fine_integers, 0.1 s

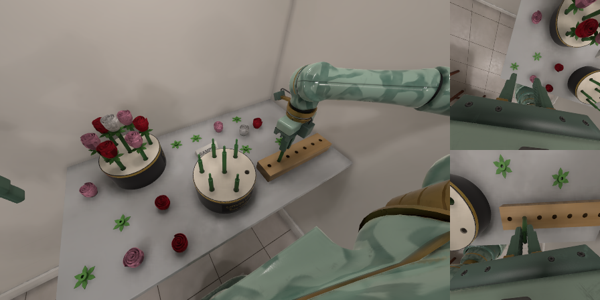R 379 -375 118, 1 0 -100, 18 -98 0, 11. L 410 210 274, 6 1 -100, 13 -99 0, 34. Base. Camera 160 -37 508, 57 -31 -76, -48 -88 0
37892,-37469,11769,-31281,-2843,-84,1079,41016,20964,27427,-31260,-2000,-994,3444,0,0,0

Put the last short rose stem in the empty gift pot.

37917,-37465,12005,-31282,-2846,-110,776,41022,20965,27426,-31261,-1999,-995,3444,24,-6,-3
